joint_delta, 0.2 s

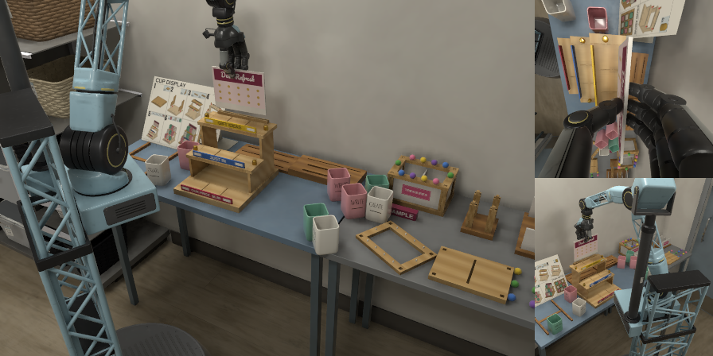R joints -43 22 -18 96 6 57 -6, 660 322 419, 11 2 -99, 87 49 11, 0, tips 0 -12 176, 30 10 178, 0 11 178, -30 10 179. Torso joints 598. Base. Camera -137 -1249 1020, 43 74 -52, 85 -52 -3

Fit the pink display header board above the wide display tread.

R504515503491500493491500t500525487i500485494m500489495r500486494 B500500500
